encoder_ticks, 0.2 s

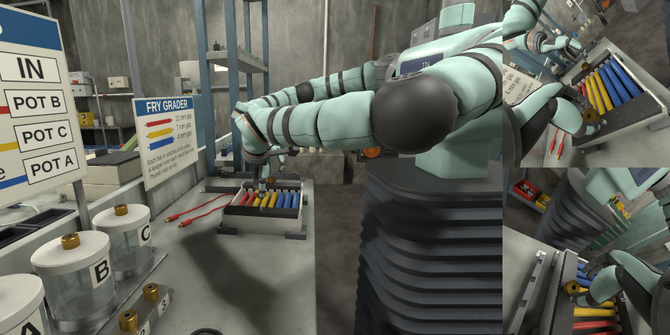R joints 72 42 -74 75 151 -102 -69, 442 -122 991, 0 0 -100, -80 60 0, 41, tips 12 13 105, 18 66 105, 3 66 105. L joints 63 48 -66 91 115 -62 -21, 476 81 990, 0 -1 -100, -11 99 -1, 23, tips 13 -20 104, 18 -55 105, 3 -55 105. Torso joints 348. Base. Camera 460 731 1229, 6 -96 -26, -100 -5 -4
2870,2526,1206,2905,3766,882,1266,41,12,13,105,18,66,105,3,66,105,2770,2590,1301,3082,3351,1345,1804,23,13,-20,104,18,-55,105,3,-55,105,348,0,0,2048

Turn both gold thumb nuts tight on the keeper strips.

2870,2527,1206,2905,3766,883,1267,41,13,13,105,18,65,105,3,66,105,2770,2584,1295,3075,3345,1343,1806,8,13,-27,103,18,-51,104,4,-51,104,348,0,0,2048
